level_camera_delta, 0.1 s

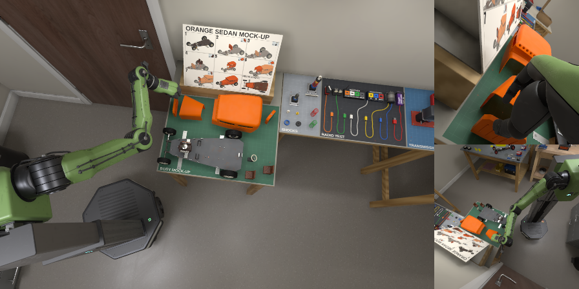R -209 1250 593, 12 99 -2, 99 -12 -10, 17, tips 15 22 124, 16 65 125, 6 43 73, -10 40 66. Base. Camera 2220, 0 97 26, 100 0 0

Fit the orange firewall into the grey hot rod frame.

R500501500500500500499t500503501i499504501m500500501r500501501
